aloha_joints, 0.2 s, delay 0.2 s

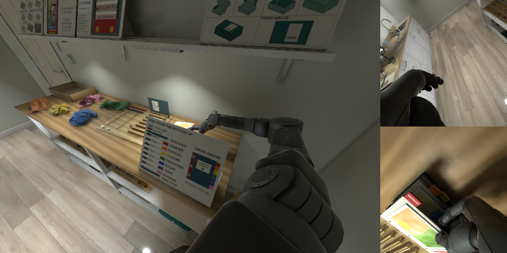R joints 32 76 -50 82 110 -37 134, 516 -466 90, 85 50 -18, -16 -9 -98, 0, tips 15 39 124, 23 55 125, 6 54 126, -10 43 56, -22 42 51. L joints 99 94 -60 141 83 -105 70, 276 381 344, 0 0 -100, -87 -50 0, 96, tips 15 12 123, 21 -106 124, 4 -106 125, -13 -107 122, -28 -104 102. Torso joints 378. Base. Head -43 39. Camera 53 -60 622, 57 -53 -62, -68 -73 0
[1.729, 1.646, -1.054, 2.465, 1.451, -1.830, 1.230, 1.00, 0.015, 0.012, 0.123, 0.021, -0.106, 0.124, 0.004, -0.106, 0.125, -0.013, -0.107, 0.122, -0.028, -0.104, 0.102, 0.561, 1.319, -0.864, 1.432, 1.925, -0.648, 2.337, 0.00, 0.015, 0.039, 0.124, 0.023, 0.055, 0.125, 0.006, 0.054, 0.126, -0.010, 0.043, 0.056, -0.022, 0.042, 0.051, 0.378, 0.000, 0.000, 0.000, -0.753, 0.673]

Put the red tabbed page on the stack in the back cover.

[1.729, 1.646, -1.054, 2.465, 1.451, -1.830, 1.230, 1.00, 0.015, 0.012, 0.123, 0.021, -0.106, 0.124, 0.004, -0.106, 0.125, -0.013, -0.107, 0.122, -0.028, -0.104, 0.102, 0.558, 1.300, -0.864, 1.415, 1.924, -0.641, 2.324, 0.00, 0.016, 0.059, 0.116, 0.021, 0.044, 0.121, 0.005, 0.045, 0.122, -0.010, 0.043, 0.056, -0.022, 0.042, 0.050, 0.378, 0.000, 0.000, 0.000, -0.751, 0.672]
